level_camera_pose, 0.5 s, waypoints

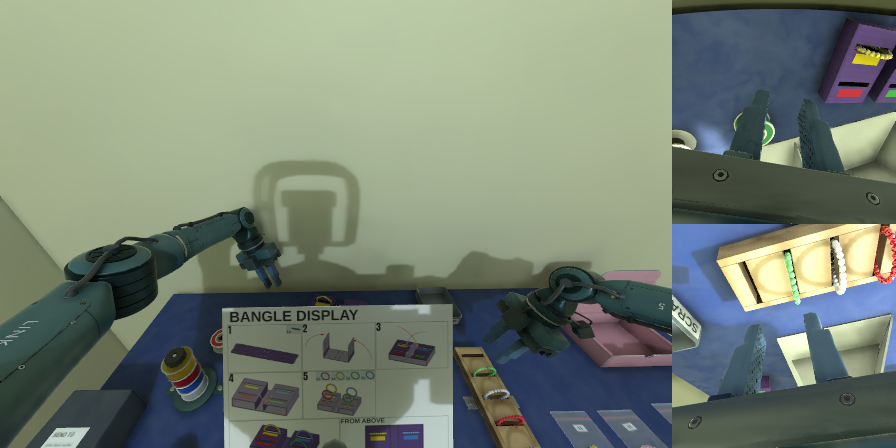R 355 492 288, -37 93 -1, 1 0 -100, 34. L -188 490 482, 33 93 -16, 91 -36 -20, 26. Base. Camera 603, 0 51 86, 100 0 0
R589623322463593499501500400034 L453622371533593484591464480026 B500500500

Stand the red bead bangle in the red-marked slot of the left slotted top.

R589626295462593498503500400034
